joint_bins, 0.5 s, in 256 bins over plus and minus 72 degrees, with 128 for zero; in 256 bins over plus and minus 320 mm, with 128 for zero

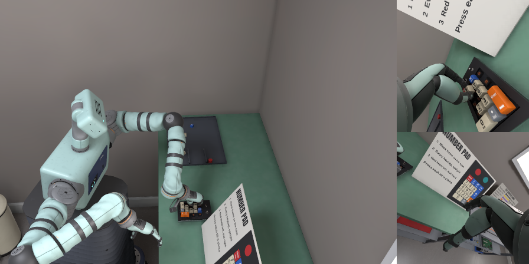R joints 78 104 -43 136 -120 89 -146, 420 -283 223, 0 0 -100, 100 0 0, 81, tips 13 -10 103, 18 89 104, 3 90 105. L joints 114 28 -105 96 -145 105 -108, 529 52 48, -4 33 -94, -96 -27 -6, 5, tips 13 -24 104, 14 -47 106, 6 -37 53. Torso joints 202. Camera 722 -985 1331, -14 76 -63, 98 21 3

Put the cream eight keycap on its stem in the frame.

128 127 128 128 128 128 128 255 128 128 128 128 128 128 128 128 128 125 126 127 125 127 127 130 0 129 122 124 129 133 123 128 128 128 128
